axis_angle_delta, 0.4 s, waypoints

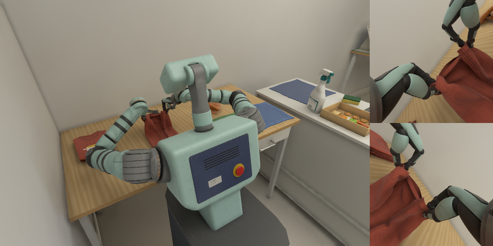R 613 -71 902, 26 10 -96, 90 33 27, 0, tips 13 30 105, 18 42 106, 4 42 107. L 615 60 902, 26 -8 -96, -93 26 -27, 0, tips 13 -32 104, 18 -42 106, 3 -39 104. Base. Camera -402 335 1523, 74 -39 -55, -48 -87 -4

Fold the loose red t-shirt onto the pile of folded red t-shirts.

right position: -0.3 0.0 0.2; rotation: -0.05 -1.00 -0.02 0.2; thumb: 0.5 3.7 -2.0; index: -0.3 -2.3 -1.4; middle: 0.1 -1.5 -0.9
left position: -0.3 0.0 0.2; rotation: -0.01 -1.00 0.02 0.2; thumb: 0.5 -3.3 -1.9; index: -0.3 2.4 -1.3; middle: 0.1 1.0 -0.6
base: -7.2 0.2 0.2
